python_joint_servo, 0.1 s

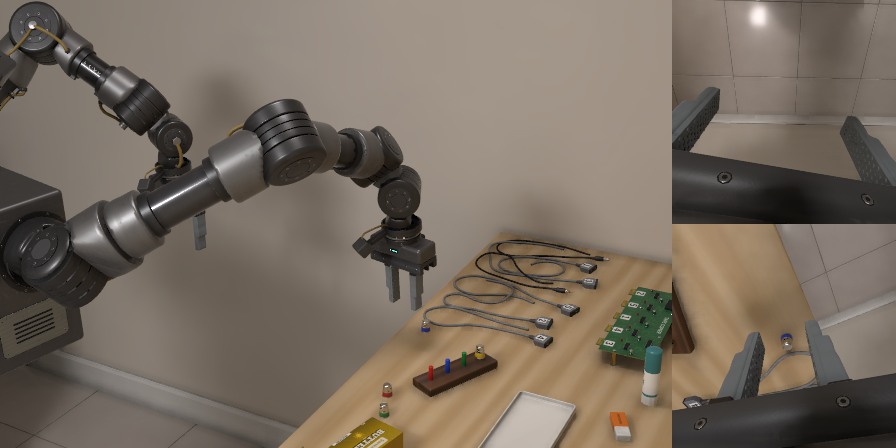R joints -50 141 22 80 -52 34 126, 579 -503 85, 7 0 -100, 0 100 0, 38. L joints 136 -11 -127 99 -37 38 -157, 456 -35 122, 0 0 -100, 0 100 0, 110. Torso joints 603. Camera -609 -1456 884, 67 63 -39, 67 -74 -3
right.servo_j([-0.865, 2.463, 0.386, 1.393, -0.903, 0.602, 2.198])
right.gripper.move(0.038)
left.servo_j([2.370, -0.184, -2.214, 1.732, -0.652, 0.658, -2.744])
left.gripper.move(0.110)
torso.move(0.603)

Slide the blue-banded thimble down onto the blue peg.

right.servo_j([-0.964, 2.517, 0.389, 1.222, -0.859, 0.666, 2.163])
left.servo_j([2.371, -0.184, -2.213, 1.733, -0.652, 0.658, -2.743])
